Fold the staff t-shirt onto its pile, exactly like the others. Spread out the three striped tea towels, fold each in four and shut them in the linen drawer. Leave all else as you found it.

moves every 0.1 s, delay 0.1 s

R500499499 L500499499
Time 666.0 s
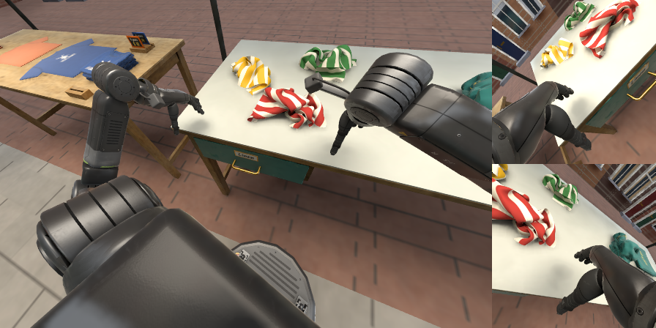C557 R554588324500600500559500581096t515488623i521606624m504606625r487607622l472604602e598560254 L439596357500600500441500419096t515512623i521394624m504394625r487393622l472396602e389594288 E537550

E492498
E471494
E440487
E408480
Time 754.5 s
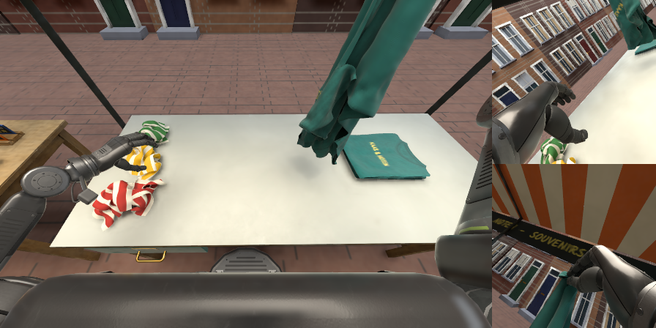C554 R566446350444526579485403521000t514540625i521552626m504554627r487547622l473549609e604534301 L418606335532582547454557432070t515496624i521411625m504411625r488410621l473409609e373591222 E500554

R490500501 B499490501
R490499500 B499489500
R489499500 B499488500
R489499500 B499488500
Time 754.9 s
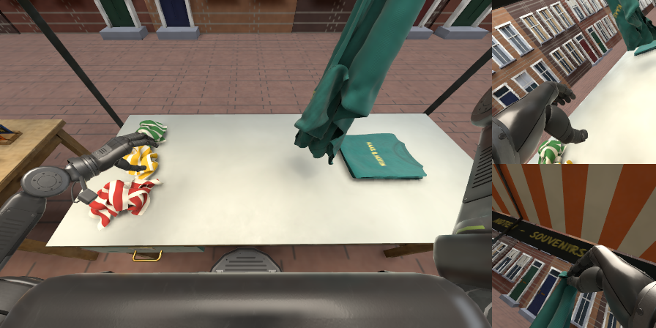C554 R561446351444526579485404522000t514540625i521552626m504554627r487547622l473549609e602534302 L418606335532582547454557432070t515496624i521411625m504411625r488410621l473409609e373591222 E500554

R488499501 B498487500
R486499501 B498486501
R486499500 B499485501
R486499501 B499485500
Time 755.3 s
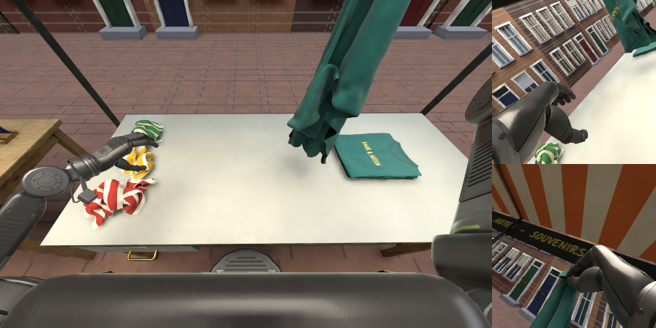C554 R555446351444526579485404521000t514540625i521552626m504554627r487547622l473549609e600533304 L418606335532582547454557432070t515496624i521411625m504411625r488410621l473409609e374591222 E500554

R486499502 B498485500
R484499501 B498484501
R484499500 B498484501
R483499501 B498483500
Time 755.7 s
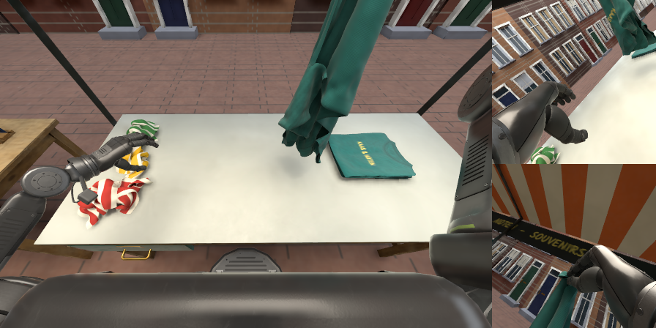C554 R548446352444526579485404521000t514540625i521552626m504554627r487547622l473549609e598533305 L418606335532582547454557432070t515496624i521411625m504411625r488410621l473409609e374591222 E500554

R484499502 B498483500
R484500501 B498483501
R484500501 B498484501
R483499501 B499483500
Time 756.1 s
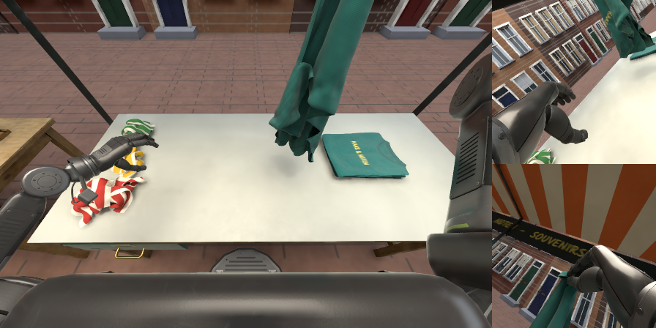C554 R542446353444526579485404522000t514540625i521552626m504554627r487547622l473549609e594532307 L418606335532582547454557432070t515496624i521411625m504411625r488410621l473409609e373591222 E500554

R483498501 B499483500
R484499502 B498483501
R485499501 B498484501
R485499500 B498484500
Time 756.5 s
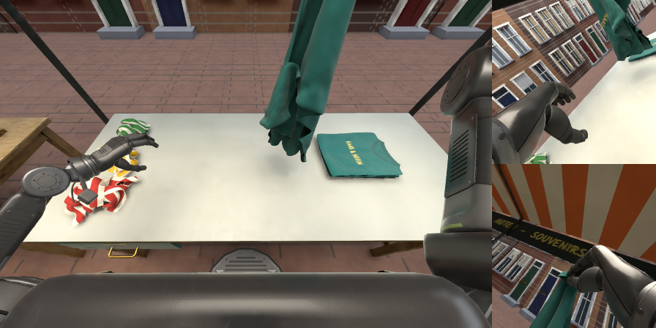C554 R534446354444527579485404522000t514540625i521552626m504554627r487547622l473549609e590531308 L418606334532582547454557432070t515496624i521411625m504411625r488410621l473409609e373591222 E500554

R484499500 B498484500
R485499501 B498485501
R486499501 B499486501
R487499502 B499486500
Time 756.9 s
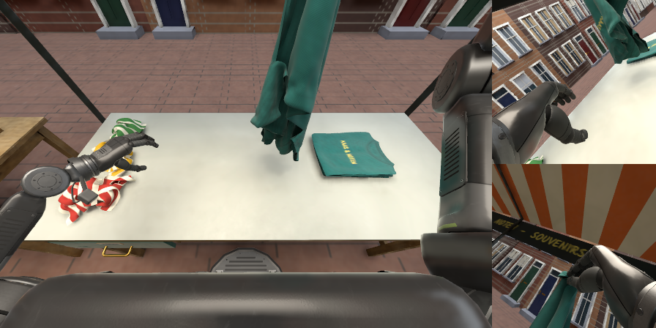C554 R526446354444526579485404521000t514540625i521552626m504554627r487547622l473549609e586530310 L418606335532582547454557432070t515496624i521411625m504411625r488410621l473409609e374591222 E500554

R487500502 B499486500
R488500501 B498487500
R490499500 B498488501
R489498499 B499489501
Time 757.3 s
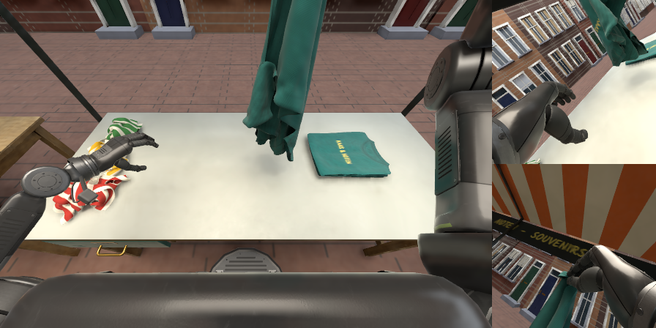C554 R521446355444526579485404522000t514540625i521552626m504554627r487547622l473549609e583529311 L418606334532582547454557432070t515496624i521411625m504411625r488410621l473409609e373591222 E500554

R490499499 B499490500
R491499501 B499491500
R492499501 B499491500
R493499500 B499492500
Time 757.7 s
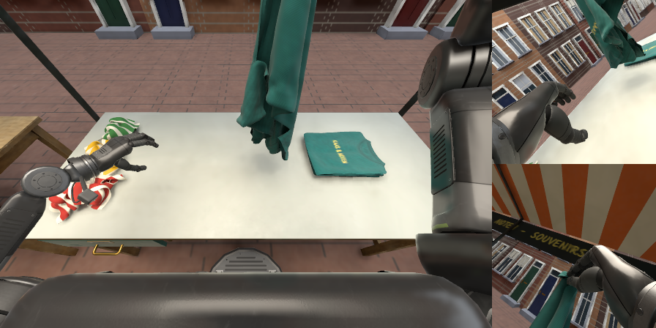C554 R516446355444526579485404522000t514540625i521552626m504554627r487547622l473549609e580528312 L418606335532582547454557432070t515496624i521411625m504411625r488410621l473409609e374591222 E500554

R496499500 B499493500
R497499499 B500495500
R497499499 B500496500
R497499500 B500497500
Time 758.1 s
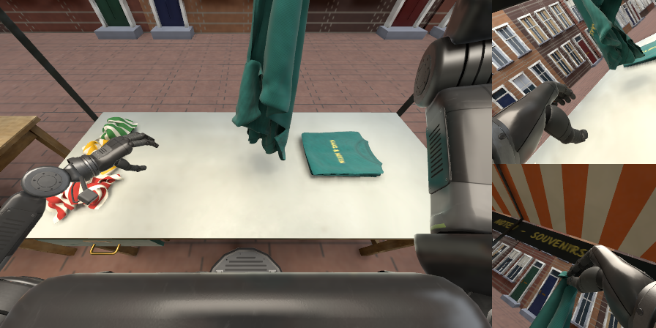C554 R514446356444526579485404522000t514540625i521552626m504554627r487547622l473549609e578528313 L418606335532582547454557432070t515496624i521411625m504411625r488410621l473409609e373591222 E500554

R498499500 B500498500
hold
hold
hold
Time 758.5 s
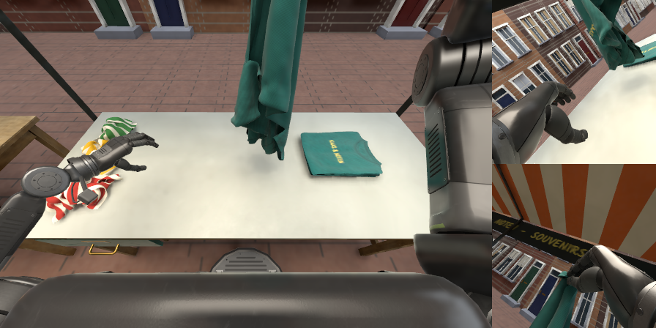C554 R513446356444526579485404522000t514540625i521552626m504554627r487547622l473549609e577528313 L418606335532582547454557432070t515496624i521411625m504411625r488410621l473409609e373591222 E500554

hold
hold
hold
hold
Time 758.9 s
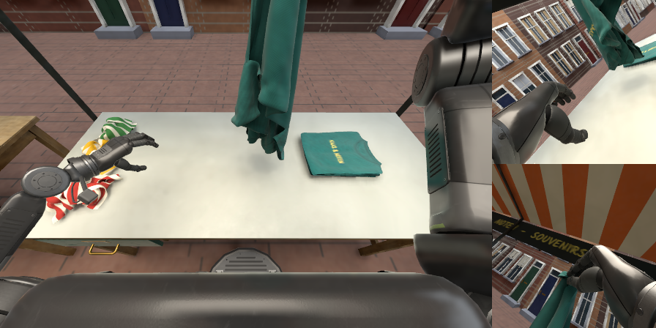C554 R513446356444526579485404521000t514540625i521552626m504554627r487547622l473549609e578528313 L418606335532582547454557432070t515496624i521411625m504411625r488410621l473409609e374591222 E500554

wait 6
Le493488500
Le486473500
Le483465502
Le485465503
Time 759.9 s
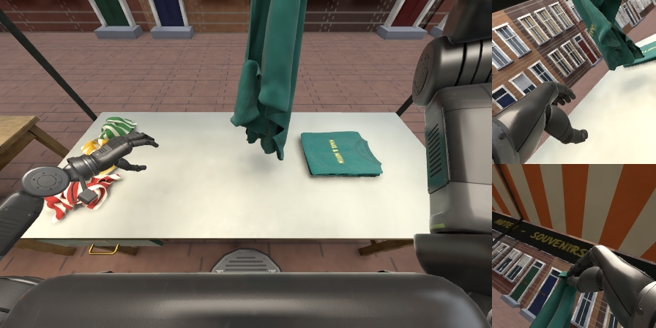C554 R513446356444526579485404522000t514540625i521552626m504554627r487547622l473549609e578528313 L418606335532582547454557432070t515496624i521411625m504411625r488410621l473409609e371586222 E500554

Le488469504
Le490471505
Lt500496501i500504501m500502500r500503500l500502500e493478505
L501499499499498497500t500494501i500506501m500505500r500505500l500505500
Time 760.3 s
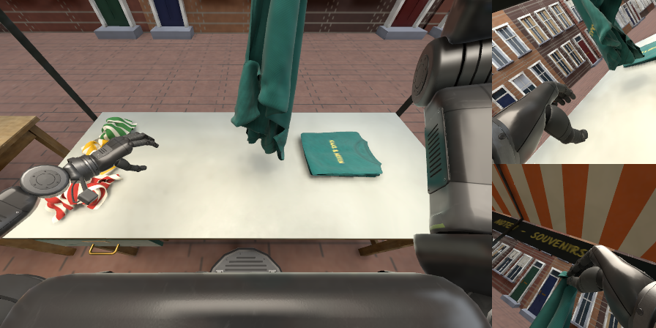C554 R513446356444526579485404521000t514540625i521552626m504554627r487547622l473549609e578528313 L418606334532582547454557432070t515495624i521411625m504411625r488410621l473410609e365571224 E500554

L501499499499495494500t500495500r500505500l499504500
L502500499498492490500i500503500m500505500r500505500l499500499
L504500499498491488500t500498500i500502500l499497498
L506501499497490487500t500494500i500502500m500503500l499498498
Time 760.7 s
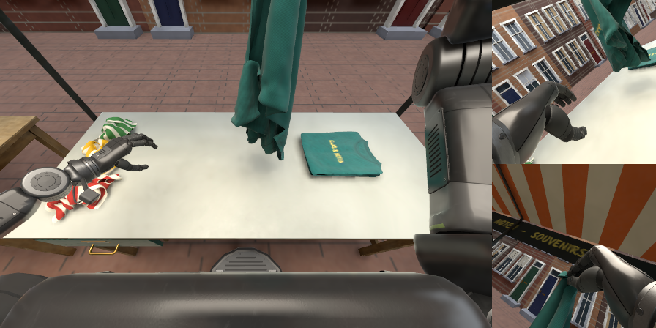C554 R513446356444526579485404522000t514540625i521552626m504554627r487547622l473549609e578528313 L418606334537579548466560428058t515490624i521417626m504416626r488416621l473418611e365571223 E500554

L507502498497489487500t500499500i500500499m500501500l499495498
L509502498497489486500t500495499i500502499m500502499l499499498
L511501499498489486500t500502500i500500499m500500499e498494505
L512502500498490487500l500501500e498497507
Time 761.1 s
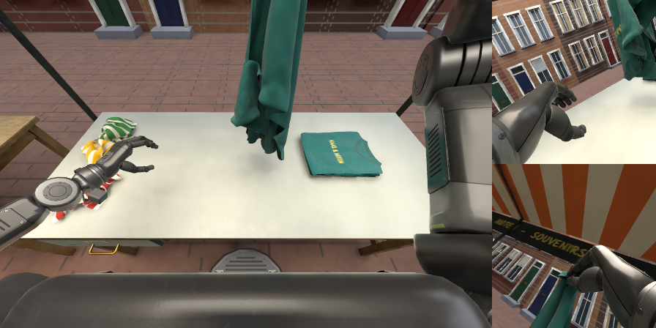C554 R513446356444526579485404521000t514540625i521552626m504554627r487547622l473549609e578528313 L421607334544573552490561422052t515485624i521419625m504419625r488418621l472415609e364567224 E500554

L513503499497490487500m500499500e498497510
L515503499497490487500i500500501m500500501
L516504499497489487500
L517503499498489487500e500506515
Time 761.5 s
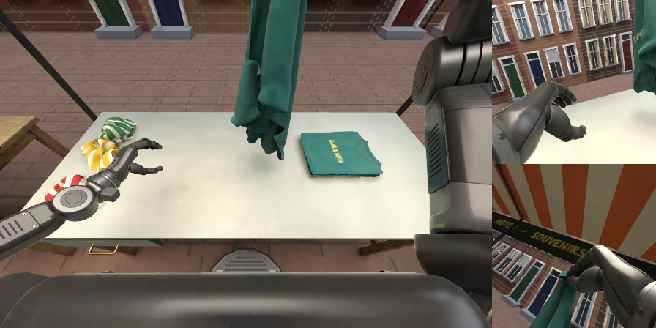C554 R513446356444526579485404522000t514540625i521552626m504554627r487547622l473549609e578528313 L427608334550566556513558420055t515488625i521418625m504418625r488418621l472415609e363565230 E500554

L517504498498490487500
L519505498497490486500
L521505498497490486500
L523505498497490487500
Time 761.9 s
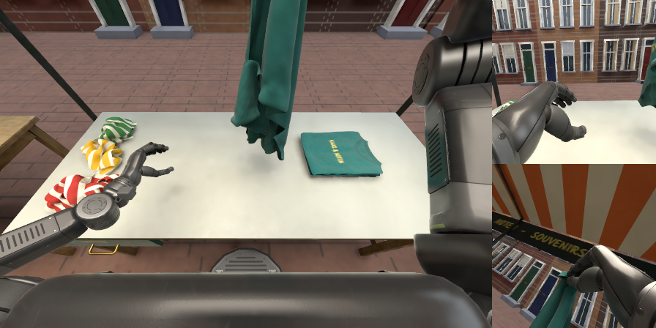C554 R513446356444526579485404522000t514540625i521552626m504554627r487547622l473549609e577528312 L434610334553558562537550421055t515488625i521418626m504418626r488418621l472415609e366578231 E500554

L524505498497490487500
L524506499497489487500
L525506499497490487500
L526506499497490487500
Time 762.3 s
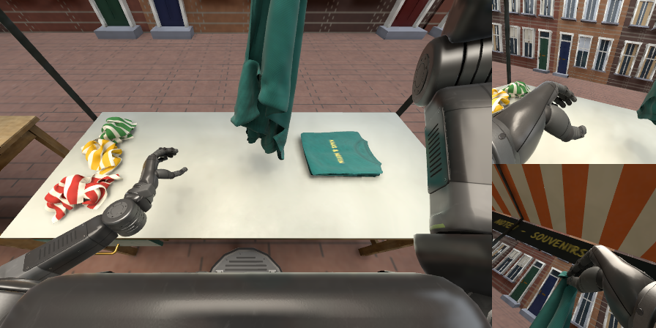C554 R513446356444526579485404522000t514540625i521552626m504554627r487547622l473549609e577528313 L442612334554551567555539426055t515488625i521418626m504418626r488418621l472415609e373593230 E500554

L526506499498490486500
L526506499498490487500
L527507498497489487500
L528507498497489487500
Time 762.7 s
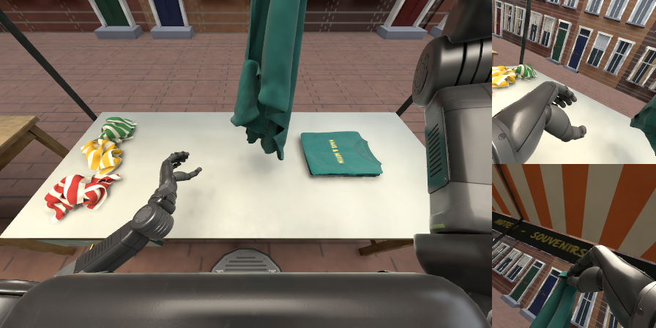C554 R513446356444526579485404522000t514540625i521552626m504554627r487547622l473549609e577528313 L454615334552543574573522435055t515488625i521418626m504418626r488418621l472415609e393615230 E500554

L528506499497490486500
L528506499498491487500
L529507499498491488500
L532508500501496490500
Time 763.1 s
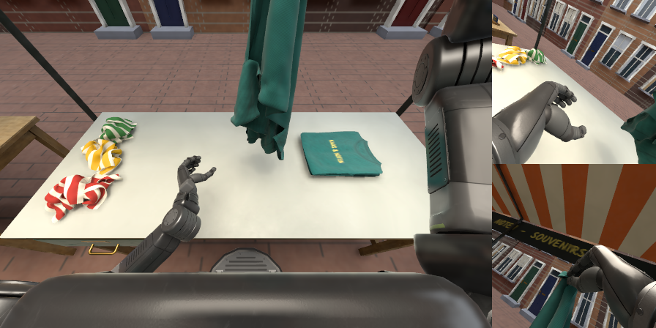C554 R513446356444526579485404522000t514540625i521552626m504554627r487547622l473549609e577528313 L464617334549536579583507445055t515488625i521418626m504418626r488418621l472415609e408624230 E500554

L536509502504501493500
L539511504507504495500
L544512506507505495500
L549513507507506496500e527506512
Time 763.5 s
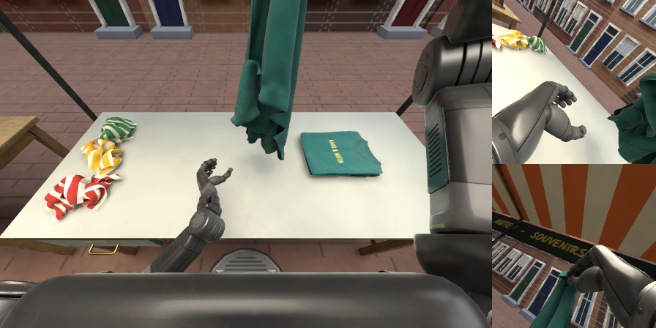C554 R513446356444526579485404522000t514540625i521552626m504554627r487547622l473549609e577528313 L479621335551527581585500447055t515488625i521418626m504418626r488418621l472415609e422630230 E500554

L550513508506505496500e523504521
L542511506505504496500e519503520
L531508505504503497500
L516504502
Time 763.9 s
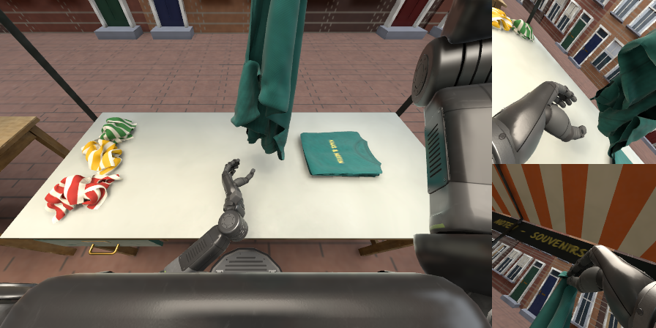C554 R513446356444526579485404522000t514540625i521552626m504554627r487547622l473549609e577528312 L500627338559516580581500441055t515488625i521418626m504418626r488418621l472415609e434632237 E500554

L505501500
hold
hold
hold
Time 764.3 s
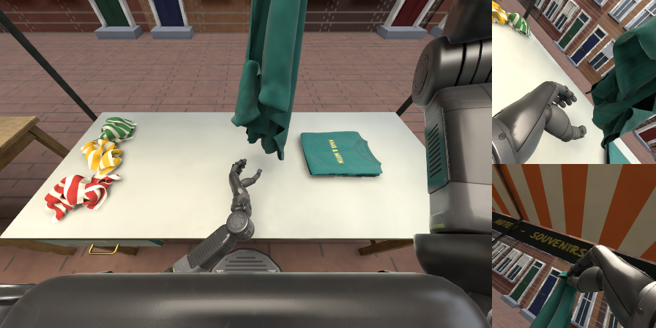C554 R513446356444526579485404522000t514540625i521552626m504554627r487547622l473549609e577528313 L503627339559514579580500440055t515488625i521418626m504418626r488418621l472415609e435632238 E500554

hold
hold
hold
hold
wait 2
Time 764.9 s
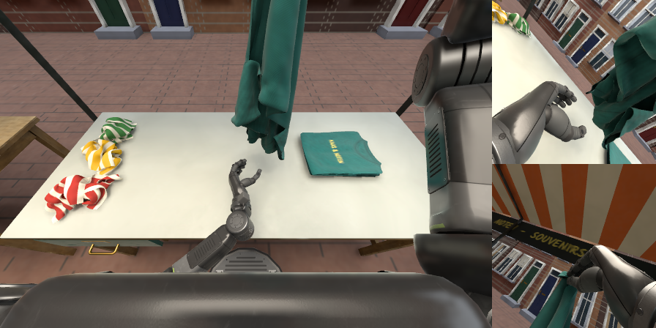C554 R513446356444526579485404522000t514540625i521552626m504554627r487547622l473549609e577528313 L503628339559514579580500440055t515488625i521418626m504418626r488418621l472415609e435632238 E500554

hold
Le489498514
Le479495529
L500499500e476493538
Le478491539
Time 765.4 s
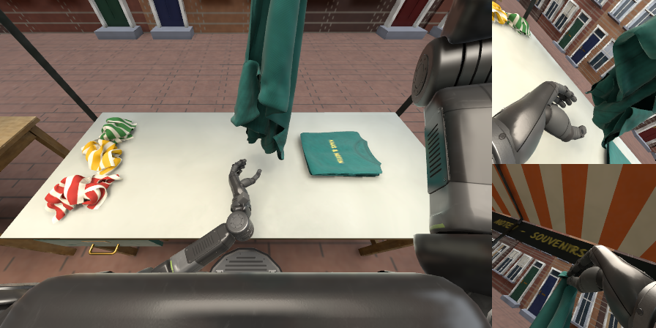C554 R513446356444526579485403521000t514540625i521552626m504554627r487547622l473549609e577528313 L503628339559514579580500440055t515488625i521418626m504418626r488418621l472415609e431632244 E500554

Le481488539
Le483486538
Le486484538
Le489483538
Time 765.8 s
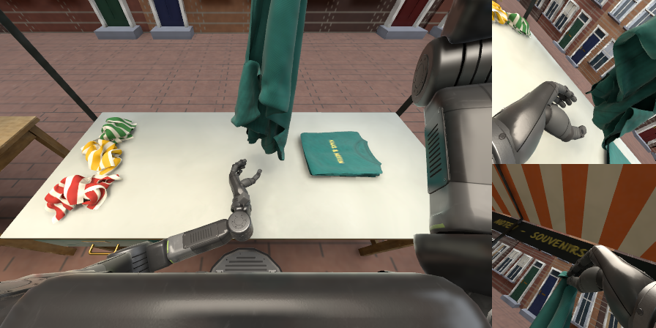C554 R513446356444526579485404522000t514540625i521552626m504554627r487547622l473549609e577528312 L503628339559514579580500440055t515488625i521418626m504418626r488418621l472415609e422625263 E500554

Le492481538
L502499502500500500500t500495500i500505500m500505500r500505500l500505500e499485530
L506499506501498500500e509493518
L512500510501496499500i500505500m500505500r500505500l500505500
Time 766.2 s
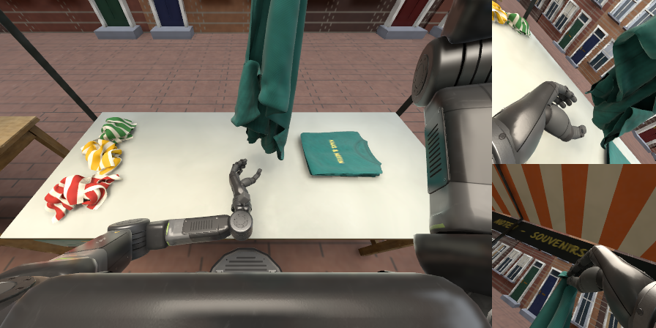C554 R513446356444526579485404522000t514540625i521552626m504554627r487547622l473549609e577528312 L504628340558514580581500441048t515485625i521422626m504422626r488421621l472419609e421619275 E500554

L516500514502494499500t500497500m500501500r500503500
L518499517502493499500t500489498i500506499m500503499
L518499518502493499500t500499500i500502500m500501500l500501500
L517499519502493498500i500499500
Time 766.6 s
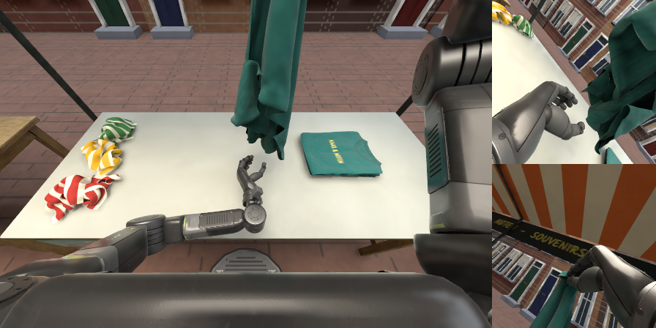C554 R513446356444526579485404522000t514540625i521552626m504554627r487547622l473549609e577528312 L511628347551511585586500449037t515477624i521427625m504425625r488424621l472422609e434621278 E500554

L515499519502494499500
L514499519501496499500i500499500e526495510
L513499519501497499500e522493511
L513499520501498499500e521491512
